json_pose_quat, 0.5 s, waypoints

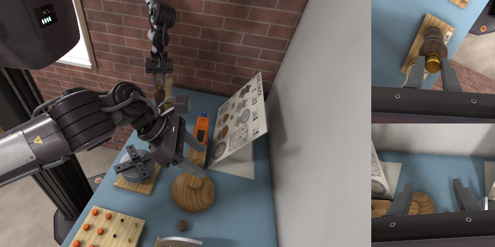R 523 -240 318, 74 0 -67, 0 -100 0, 60. L 354 233 206, 0 0 -100, -98 -22 0, 24. Base. Camera 481 -518 680, 1 74 -67, 100 6 8
{"right": {"position": [0.523, -0.240, 0.318], "rotation": [0.002, -0.913, 0.000, -0.407], "gripper": 0.060}, "left": {"position": [0.354, 0.233, 0.206], "rotation": [0.001, 0.780, -0.626, 0.002], "gripper": 0.024}, "base": [0.000, 0.000, 0.000]}

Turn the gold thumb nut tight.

{"left": {"position": [0.354, 0.234, 0.205], "rotation": [0.003, 0.338, -0.941, 0.001], "gripper": 0.018}, "base": [0.000, 0.000, -0.001]}
